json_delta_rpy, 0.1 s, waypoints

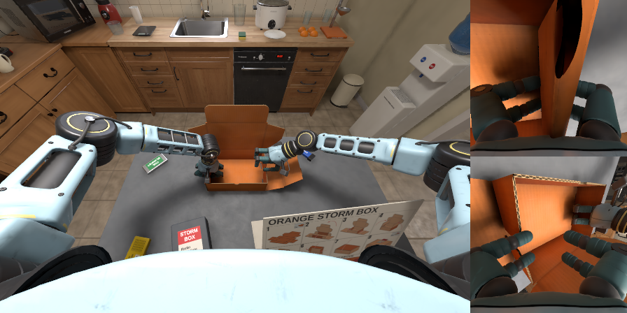R 443 -96 91, 2 68 -74, -1 74 68, 38, tips 19 -28 112, 19 27 111, -19 27 111, -19 -28 113. L 440 125 7, 1 16 -99, -1 99 16, 5, tips 19 5 107, 19 -16 106, -19 -16 106, -19 5 107. Base. Head 0 57. Camera 114 1 663, 54 0 -84, 0 -100 0

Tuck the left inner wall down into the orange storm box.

{"right": {"position": {"x": 0.6, "y": 0.9, "z": -10.8}, "rotation": {"roll": 1.5, "pitch": 0.6, "yaw": 0.1}, "grip": 0.39, "thumb": {"thumb_x": 0.0, "thumb_y": -8.7, "thumb_z": 3.7}, "index": {"index_x": 0.0, "index_y": 1.1, "index_z": 0.2}, "middle": {"middle_x": 0.0, "middle_y": 0.3, "middle_z": 0.1}, "ring": {"ring_x": 0.0, "ring_y": -15.0, "ring_z": 4.0}}, "left": {"position": {"x": -0.6, "y": -1.2, "z": -15.2}, "rotation": {"roll": -0.8, "pitch": 0.5, "yaw": 0.0}, "grip": 0.00, "thumb": {"thumb_x": 0.0, "thumb_y": -5.7, "thumb_z": -3.0}, "index": {"index_x": 0.0, "index_y": 3.6, "index_z": -2.7}, "middle": {"middle_x": 0.0, "middle_y": 3.4, "middle_z": -2.9}, "ring": {"ring_x": 0.0, "ring_y": -8.6, "ring_z": -5.3}}, "base": {"forward": 0.0, "left": 0.1, "turn_left": 0.0}, "head": {"pan": -0.4, "tilt": -0.3}}
